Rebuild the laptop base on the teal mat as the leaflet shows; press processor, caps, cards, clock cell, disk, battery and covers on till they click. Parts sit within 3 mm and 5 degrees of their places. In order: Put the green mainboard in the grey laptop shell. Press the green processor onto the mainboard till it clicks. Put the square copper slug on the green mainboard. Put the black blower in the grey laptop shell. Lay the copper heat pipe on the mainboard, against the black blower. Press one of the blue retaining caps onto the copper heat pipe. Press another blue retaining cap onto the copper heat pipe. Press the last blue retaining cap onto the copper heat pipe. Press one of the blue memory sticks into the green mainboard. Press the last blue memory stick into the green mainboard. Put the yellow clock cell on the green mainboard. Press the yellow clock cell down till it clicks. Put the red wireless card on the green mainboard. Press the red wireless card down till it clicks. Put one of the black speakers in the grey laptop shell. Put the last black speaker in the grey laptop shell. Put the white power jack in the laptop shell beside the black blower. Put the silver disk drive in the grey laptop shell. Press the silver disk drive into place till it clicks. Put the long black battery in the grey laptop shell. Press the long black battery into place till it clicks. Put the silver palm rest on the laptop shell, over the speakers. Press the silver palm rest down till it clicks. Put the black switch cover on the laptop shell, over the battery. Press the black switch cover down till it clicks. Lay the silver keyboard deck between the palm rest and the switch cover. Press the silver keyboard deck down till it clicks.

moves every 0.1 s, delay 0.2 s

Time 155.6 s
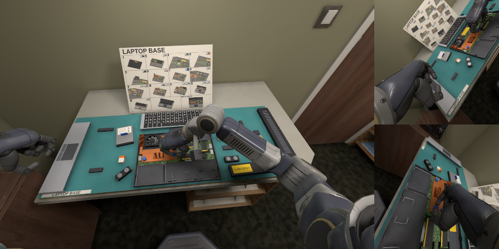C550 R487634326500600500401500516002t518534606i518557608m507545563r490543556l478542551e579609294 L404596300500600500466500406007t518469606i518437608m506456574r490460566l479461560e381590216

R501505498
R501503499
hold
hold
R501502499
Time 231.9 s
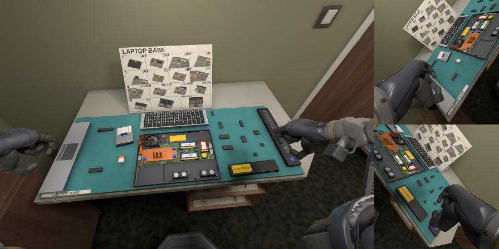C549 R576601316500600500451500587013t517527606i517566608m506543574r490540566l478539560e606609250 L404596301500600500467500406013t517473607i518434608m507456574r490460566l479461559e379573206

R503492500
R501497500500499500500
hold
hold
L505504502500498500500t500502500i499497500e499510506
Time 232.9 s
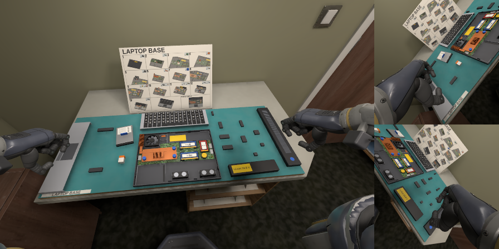C549 R578596317500600500449500586013t517527606i517566608m506543574r490540566l478539560e610604251 L412604307500600500477500403020t517478607i517429608m507456574r490460566l479461559e377578214

L541534529501484500500
L540534528501485500500
L534537523501487501500
L525539516501490501500
L513531508
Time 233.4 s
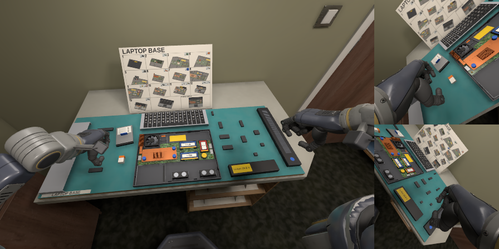C550 R578596317500600500449500586013t517527606i517566608m506543574r490540566l478539560e610604250 L433623322500600500505499400020t517478607i517429608m507456574r490460566l479461559e376587243

L504520501
L500510499
hold
R500500499 L500500499
hold
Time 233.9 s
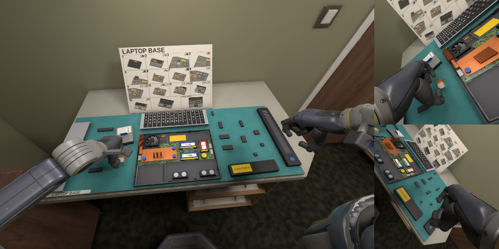C549 R578596317500600500449500586013t517527606i517566608m506543574r490540566l478539560e610604251 L436633324500600500509500400020t517478607i517429608m507456574r490460566l479461559e380594246

hold
hold
L499499499
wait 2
L499500499
Le499497501
hold
L500501499
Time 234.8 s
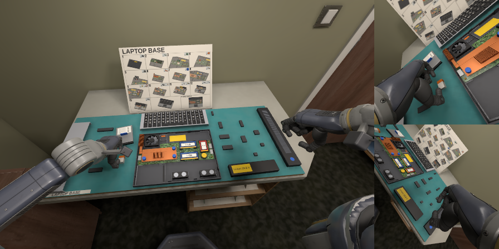C550 R578596317500600500449500586013t517527606i517566608m506543574r490540566l478539560e610604250 L436633324500600500509500400020t517478607i517429608m507456574r490460566l479461559e379593245

L500504499500499500500
L500508499
L500511500
L499511500
L499507499
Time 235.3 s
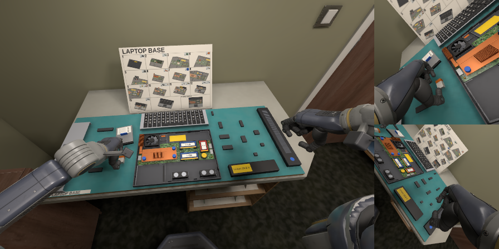C550 R578596317500600500449500586013t517527606i517566608m506543574r490540566l478539560e610604250 L436636324500600500510500400020t517478607i517429608m507456574r490460566l479461559e380595245

L500504499
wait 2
L500499499
hold
Lt500495500i500505500
hold
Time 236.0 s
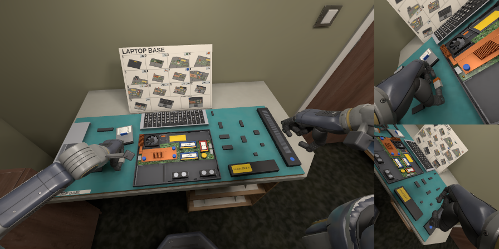C550 R578596317500600500449500586013t517527606i517566608m506543574r490540566l478539560e610604250 L436639324500600500510500400020t517478607i517429608m507456574r490460566l479461559e381595244

hold
Lt500498500i500505500
Li500505500
Li500501500
Lt500500499i500501499
Lt500497498i501503498m500500498r500500497l500500498
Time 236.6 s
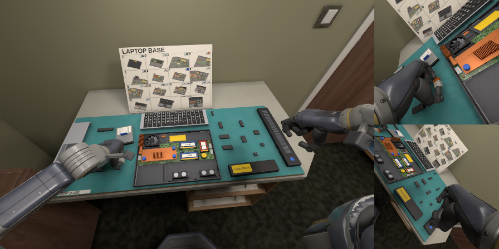C550 R578596317500600500449500586013t517527606i517566608m506543574r490540566l478539560e610604250 L436638324500600500510500400013t517474607i517435608m507456574r490460566l479461559e381595244

Lt500495497i501506497m500500497l500500497
Lm500500497r500500497l501500497
Lt501494498i501508497m500500497r500500497l501499497
Lm500500497r500500497
Lm500500497r500500497l500500498
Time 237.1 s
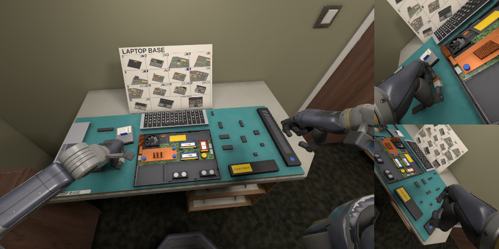C550 R578596317500600500449500586013t517527606i517566608m506543574r490540566l478539560e610604250 L436639324500600500510500400013t517473606i517434608m507456571r490460563l479461557e381595244

Lm500500497r500500497l500500498
hold
L500497499t500494497m500500497r500499497l500499498
L500492499
L502483500m500500497l500499498
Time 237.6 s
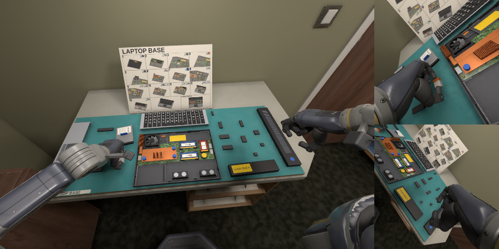C550 R578596317500600500449500586013t517527606i517566608m506543574r490540566l478539560e610604250 L436638324500600500510500400013t518473607i517435608m507456567r490460559l479460553e381595244

L505473502e496488516
L514473510m500499498r499499499l500499499e500489532
L530482520e511495551
L541491528e521499561
L545497531r500498499e527499560
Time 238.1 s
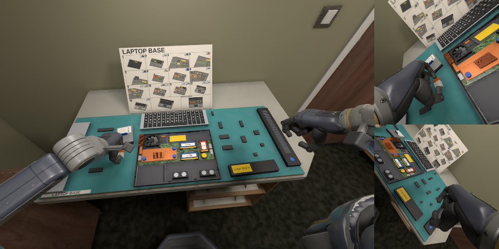C549 R578596317500600500449500586013t517527606i517566608m506543574r490540566l478539560e610604251 L440628328500600500510500400013t518473607i517435608m507455563r490459557l478459551e382592258

L545499531e531498554
L545499530e535496549
L541501527e534496540
L535504522e530498530
L523506516
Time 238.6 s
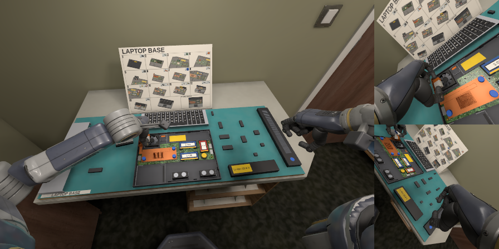C550 R578596317500600500449500586013t517527606i517566608m506543574r490540566l478539560e610604250 L465627345499600499510499400013t518473607i517435608m507455562r490457556l478458551e399590287

L511509507
L503508501
hold
hold
L499500499
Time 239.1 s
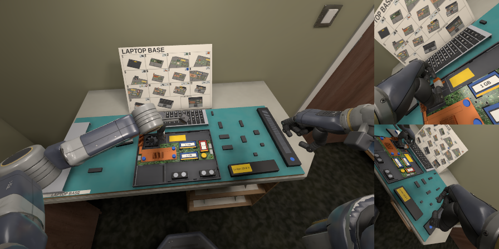C550 R578596317500600500449500586013t517527606i517566608m506543574r490540566l478539560e610604250 L473630351499600500510500400013t518473607i517435608m507455562r490457556l478458551e405591291

hold
hold
L499501499500500499500
L499503499500501499500
L499506499500501498500
L499508500500501498500
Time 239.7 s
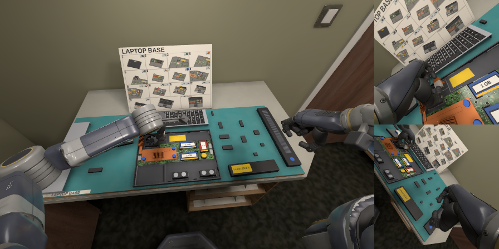C550 R578596317500600500449500586013t517527606i517566608m506543574r490540566l478539560e610604250 L473631351500600500510500400013t518473607i517435608m507455562r490457556l478458551e404591290

L498509500500502498500
L498509500501502498500
L499508499501501498500
L499507499
L499505499
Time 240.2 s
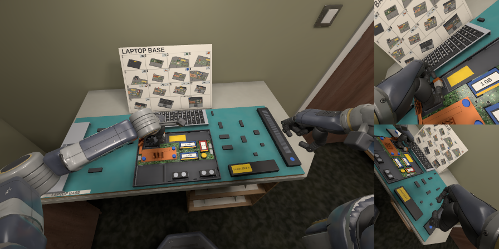C550 R578596317500600500449500586013t517527606i517566608m506543574r490540566l478539560e610604250 L473636351504600500507500400013t518473607i517435608m507455562r490457556l478458551e403595287

L499503499
hold
hold
Lt499496498i501506497
Lt500499499i501502499
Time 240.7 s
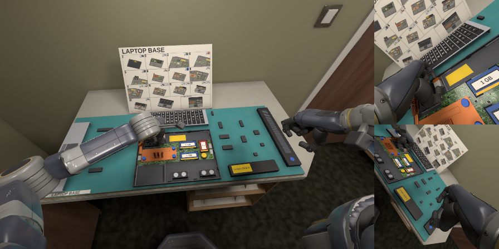C550 R578596317500600500449500586013t517527606i517566608m506543574r490540566l478539560e610604250 L473638351504600500507500400013t518473607i517435608m507455562r490457556l478458551e403596287

L500499499t500501500i500499500
L500498499t500503500i500498500
L499495499t499504500i499496500
L499491499t499502500i499496500m500501503r500502502l500501502e499492504
L500484499500500501500m500501506r500501504l500501503
L500478499500500503500r500503505l501503504
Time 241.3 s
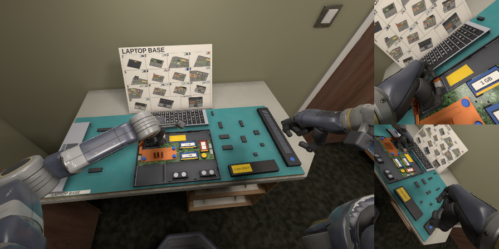C550 R578596317500600500449500586013t517527606i517566608m506543574r490540566l478539560e610604250 L473636351504600500507500400018t517477607i517431608m507455563r490457556l478459551e403594287

L500479499500500503500m500500506r500501506l501501505
L500484499500500502500m500500506r500500504
L500492498r500500504l500500503
Lm500500503
Lr500500502l500500502
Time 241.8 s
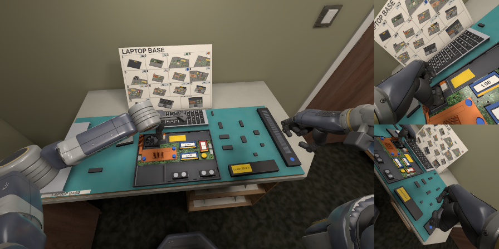C550 R578597317500600500449500586013t517527606i517566608m506543574r490540566l478539560e610604250 L473627351500600500507500400018t517476607i517430608m507456573r490459564l479461557e404590291

hold
Lr500500501
hold
L499500500
hold
hold
L499499499
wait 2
Lt500500501i500499502m500500501
Lt501505508i500492510m499499512
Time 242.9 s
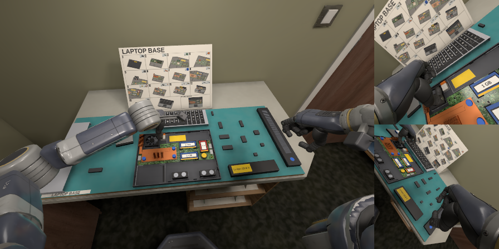C550 R578596317500600500449500586013t517527606i517566608m506543574r490540566l478539560e610604250 L473627351500600500507500400018t517476607i517430608m507456574r490460566l478461559e404590291

Lt501518516i501479516m498486535
Lt501529516i504470514m499463547
Lt498530508i506474506m501443538
Lt498518501i506487500m502455517
Lt498509498i504495499m501473502
Lt499503499m500488499
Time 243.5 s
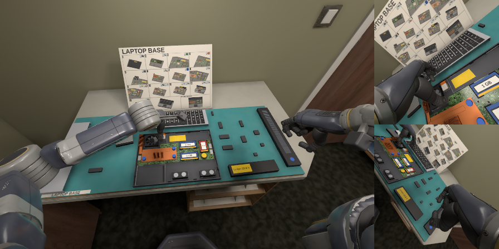C550 R578596317500600500449500586013t517527606i517566608m506543574r490540566l478539560e610604250 L473627351500600500507500400087t517507624i521397625m506413626r490460566l478461559e404590291

hold
Lt499493501i500506501m500505500
L499497499t499484501i500514501m500512500
L498495499t500485501i500515501m500512500
L493493499500499500500t500488500i500512500m500512500
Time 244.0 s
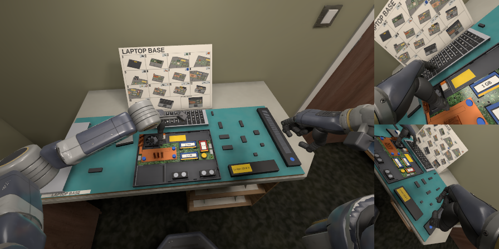C550 R578596317500600500449500586013t517527606i517566608m506543574r490540566l478539560e610604250 L473627351500600500507500400095t515508624i524398625m506398625r490460566l478461559e404589291

L487493500t500488500i500512500m500512500
L482495500500498500500t500486500i500511500m500512500e490496494
L480497500500497500500t500487500i500512500m500512500e489496493
L479499500500497500500t500490500i500512500m500512500
L479499500500497500500t500491500i500512500m500512500
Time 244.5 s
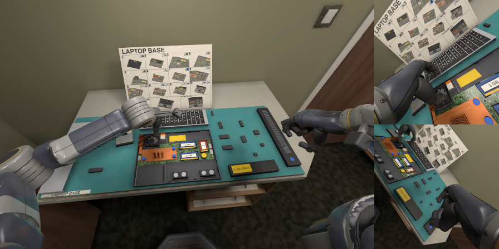C550 R578596317500600500449500586013t517527606i517566608m506543574r490540566l478539560e610604250 L467624352500600500509500400052t515486625i524419626m506418625r490460566l478461559e399588288

L479499500500497500500t500491500i500513500m500512500
L479500500500497500500t500490500i500506500m500507500
L479500500500498500500t500497500i500505500m500505500
L479499500500498500500t500496500m500503500
L479499500500497500500t500498499i500504499m500502499e490497490
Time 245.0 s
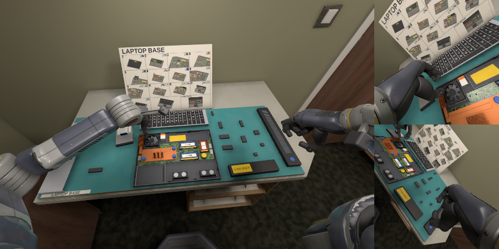C550 R578596317500600500449500586013t517527606i517566608m506543574r490540566l478539560e610604250 L456624352500600500515500401022t515472625i524435626m506434625r490460566l478461559e394589282

L479500500500497500500t500498500i500501500m500502500
L479500501500497500500t500499500
L479500501500497500500
L479499500500497500500
L479499500500497500500
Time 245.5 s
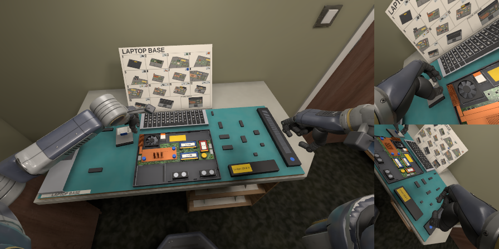C550 R578596317500600500449500586013t517527606i517566608m506543574r490540566l478539560e610604250 L444624353500600500520500402017t515470624i524438626m506437625r490460566l478461559e389589276

L479501500500497500500e493498491
L480502500500497500500
L483505500
L487509500501498500500
L492509500
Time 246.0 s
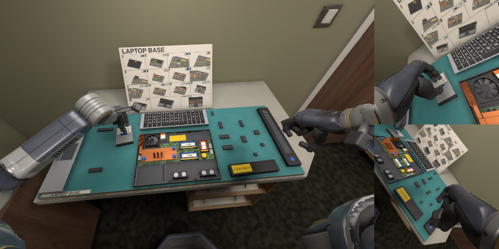C550 R578596317500600500449500586013t517527606i517566608m506543574r490540566l478539560e610604250 L433625353501600500525500403017t515469624i524437626m506437625r490460566l478461559e386589271

L497506499
L499503499500500501500
hold
hold
hold
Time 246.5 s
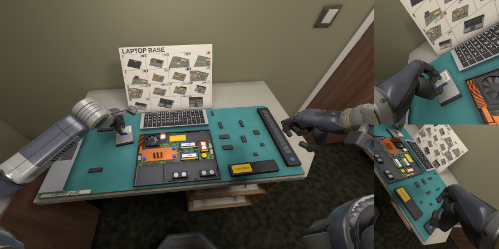C550 R578596317500600500449500586013t517527606i517566608m506543574r490540566l478539560e610604250 L430628354500600500526500404017t515469624i524437626m506437625r490460566l478461559e386590269

hold
hold
L501499499
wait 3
L500503498
L500506498
L500510499
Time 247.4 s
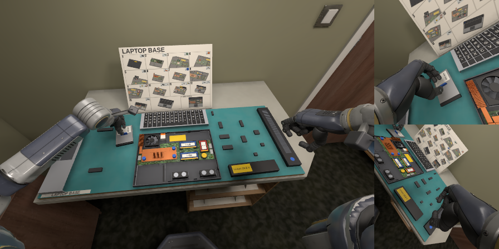C550 R578596317500600500449500586013t517527606i517566608m506543574r490540566l478539560e610604250 L431628354500600500526500404017t515469624i524437626m506437625r490460566l478461559e386591269

L500512499
L500509499
L500505499
L500502499
hold
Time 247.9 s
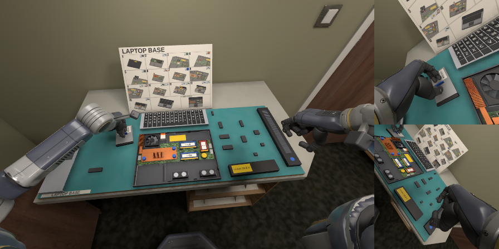C550 R578596317500600500449500586013t517527606i517566608m506543574r490540566l478539560e610604250 L431634354500600500526500404017t515469624i524437626m506437625r490460566l478461559e387593268

hold
L500500499t500495500i500506500m500505500
hold
Lt500495500i500507500m500505500
Lt500495500i500507500m500505500
Lt500495500i500506500m500505500
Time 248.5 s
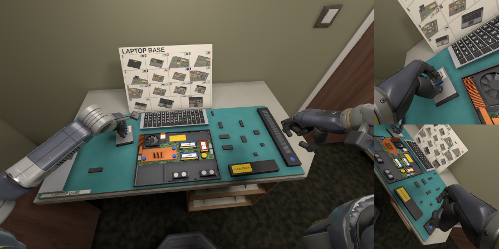C550 R578596317500600500449500586013t517527606i517566608m506543574r490540566l478539560e610604250 L431634354500600500526500404008t515466625i524442626m506442625r490460566l478461559e387594268

Lt500495500i500502499m500505500
Lt500495500m500505500
Lt501486494i497510496m500506496r500500499l500500499
Lt503473487i495517493m499512492r500500497l500500497
Lt505463478i494523490m498518488l501500497
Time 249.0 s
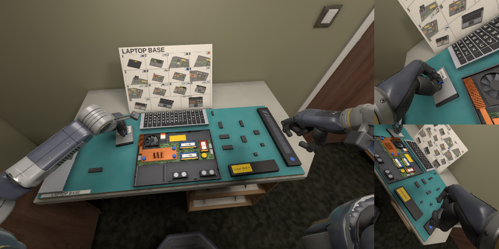C550 R578596317500600500449500586013t517527606i517566608m506543574r490540566l478539560e610604250 L431634354500600500526500404000t515461625i524446626m506446627r490460566l478461559e387594268

Lr500500497
Lr500500497l501499498e503505499
Lt506465480l501499498e512520497
Lr500500497l500500498e520531495
L500499499i495520490r500500497l500500498e524533495
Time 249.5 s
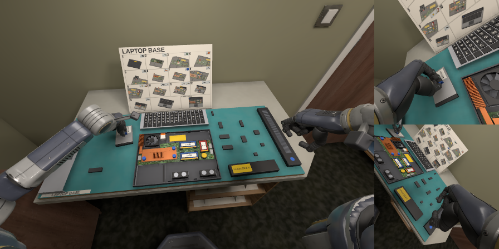C550 R578596317500600500449500586013t517527606i517566608m506543574r490540566l478539560e610604250 L431634354500600501526501404000t515459624i523448626m507448625r490460562l479460556e389598267

Le526531496
Lr500499497l500499498e528529497
Le529525498
L500500499500500500500e529522499
Lr499499499l500499499e529520500
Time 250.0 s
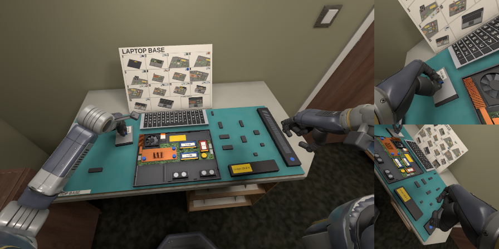C550 R578596317500600500449500586013t517527606i517566608m506543574r490540566l478539560e610604250 L431634354500600500526500404000t515460624i523448626m507448625r490459558l479459553e403614264

Le528517500
Le528514501
Lr500498499e527512501
Le526510502
Le525508502
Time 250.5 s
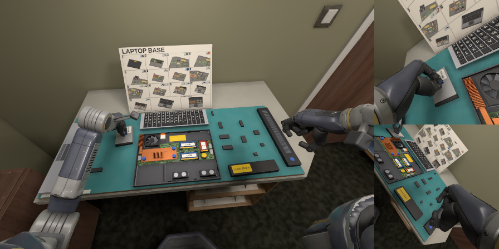C550 R578596317500600500449500586013t517527606i517566608m506543574r490540566l478539560e610604250 L431634354500600500526500404000t515460624i523449626m507448625r490458556l478458551e419623264

Le524506502
Le523505502
Le522504503
Le522503503
Le521502503
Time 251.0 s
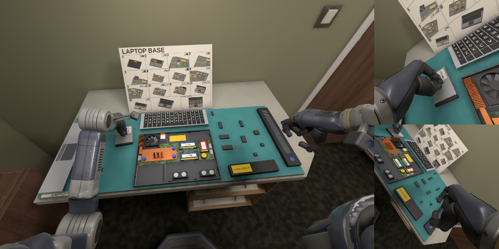C550 R578596317500600500449500586013t517527606i517566608m506543574r490540566l478539560e610604250 L431634353500600500526500404000t515460624i523449626m507448625r490457556l478458551e432627264

Le521501503
L499499499e520501504
Le520500504
Le520499504
Lt505464479i495519491e520498504
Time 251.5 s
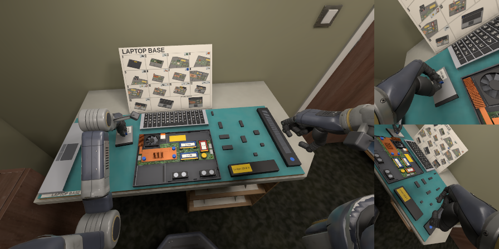C550 R578596317500600500449500586013t517527606i517566608m506543574r490540566l478539560e610604250 L431634353500600500526500404000t515460624i523449626m507448625r490457556l478458551e443628266

Le521497504
Le521496505
L500498499e519496505
L500494499e512496507
L500487499500499500500
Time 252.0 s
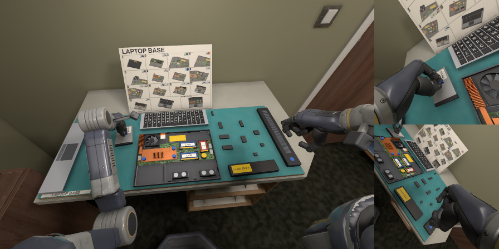C550 R578596317500600500449500586013t517527606i517566608m506543574r490540566l478539560e610604250 L431634354500600500526500404000t515459624i524448626m507447625r490457556l478458551e454627267

L501476496500497500500
L505469491500493500500
L515476480500483500500
L523487470500474500500
L526495465500469500500
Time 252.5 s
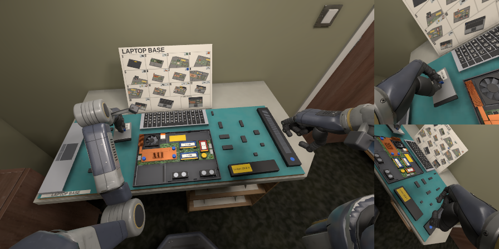C550 R578596317500600500449500586013t517527606i517566608m506543574r490540566l478539560e610604250 L433624351500600500535500406000t515459624i524448626m507447625r490457556l478458551e458625271

L527498465500468500500
L526500465499469500500
L525501466499470500500e518499489
L524500469499472499500e530495488
L522499472499473499500e544489484
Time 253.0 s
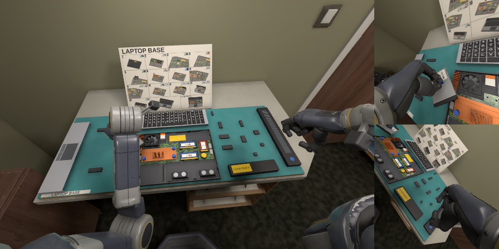C550 R578596317500600500449500586013t517527606i517566608m506543574r490540566l478539560e610604250 L447622333500600501580501440000t515459624i524448626m507447625r490457556l478458551e465627262

L523500471499473500500e555482478
L525501467499471500500e559475471
L524502467499473500500i494518492e552472471
L520505472499477501500e541473474
L513508481499483501500e526481481
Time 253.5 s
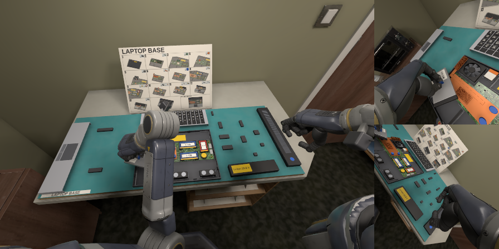C550 R578597317500600500449500586013t517527606i517566608m506543574r490540566l478539560e610604250 L460622317501600501599499488000t515459624i524448626m507447625r490457556l478458551e491617249

L506510490499491500500t506464480i493515493m497519489e512490489
L501508496e505496495
hold
L500500499t506464479i492513494m497519487
hold
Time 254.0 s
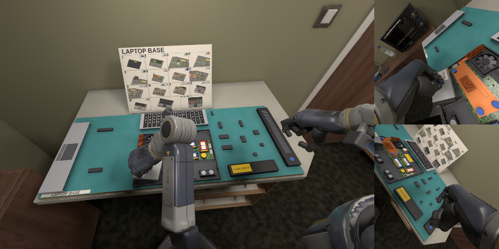C550 R577596317500600500449500586013t517527606i517566608m506543574r490540566l478539560e610604251 L465626310500600500600500509000t515460624i528451625m507446626r490457556l478458551e498612243

L500500499500500500500i493515493
L500500499502499501500t507465480i495520491m498518489
L501501499505499501500e500500491
L502504498506499501500e501500487
L502507498506499501500e500501486
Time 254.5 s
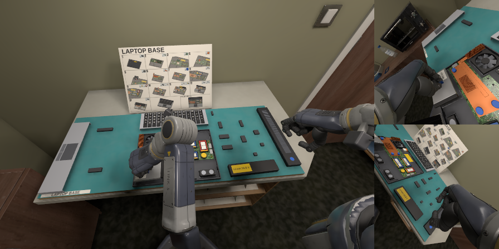C550 R577596317500600500449500586013t517527606i517566608m506543574r490540566l478539560e610604250 L466626310499600502600501509000t516459624i524447626m506447625r490457556l478458551e498612241

L501509498504499501500e499501489
L500509499e501499492
L500509499i494520490m499517490e502498494
L500509499e503497494
L499507499e504496495
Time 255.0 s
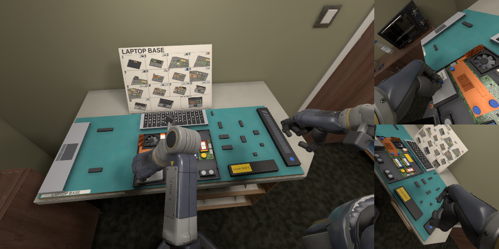C550 R577597317500600500449500586013t517527606i517566608m506543574r490540566l478539560e610604251 L467631310497600509599502511000t516459624i524448626m505447625r490457556l478458551e498612236

L499504499e505496496
L499502499e504497497
Le502498499
hold
hold
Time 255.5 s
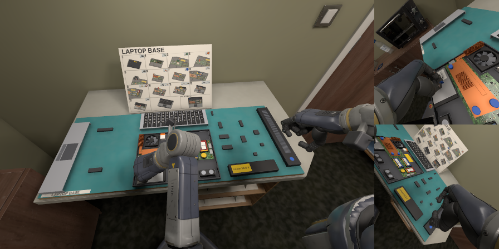C549 R577596317500600500449500586013t517527606i517566608m506543574r490540566l478539560e610604251 L467633310497600509599502511000t516459624i525448626m507447625r490457556l478458551e500610235

L499502499
L499504499
L499506499
L499507499
L499509499
L499510499t504465480i493521490
hold
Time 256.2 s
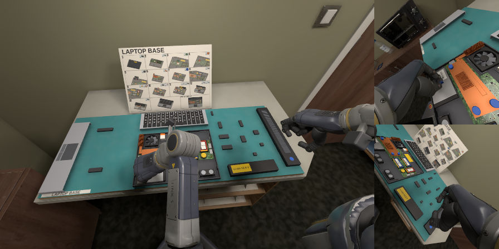C549 R577597317500600500449500586013t517527606i517566608m506543574r490540566l478539560e609604251 L466634311497599510599502511000t516459624i525448626m507448624r490457556l478458551e500610235

hold
L499511499
L499513499
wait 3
L499507499t502481492i496510496m499508496
L499501499t500499500i500500501m500501500
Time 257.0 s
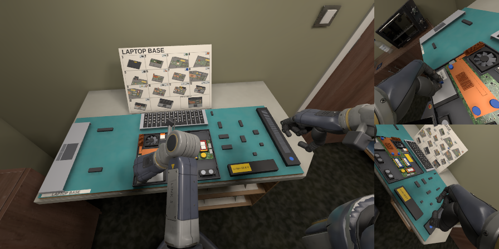C549 R577597317500600500449500586013t517527606i517566608m506543574r490540566l478539560e609604251 L466634311497599510599502511000t516460624i525449626m507448624r490457556l478458551e499611235

L499500499500500500500t500502500i500499500m500499500
L500500499t500502500i501497500m500497500
L500497499500500500500t500503500i500496500m500496500
L499492499i500497500
L499483500497500499500i500498500m500499500e515483508
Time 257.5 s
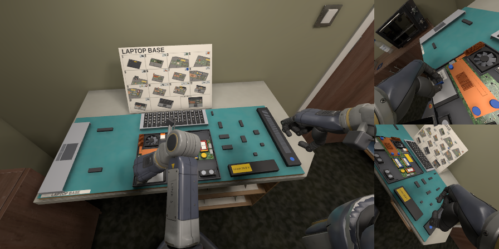C549 R577596317500600500449500586013t517527606i517566608m506543574r490540566l478539560e610604251 L467633310497600509599502511003t516463624i525445626m507445624r490457556l478458551e500610235

L499478500494500498500t500499500i499497499r500500503l500500503e523472512
L499480500494500498500t500499500i499498499m499499500r500502506l501502505e520473513
L499486500495500499500t499500500r500504505l500501503e513480510
L499492499r500502505l501502505e507488506
L498497499499500500500r500499503e502497502
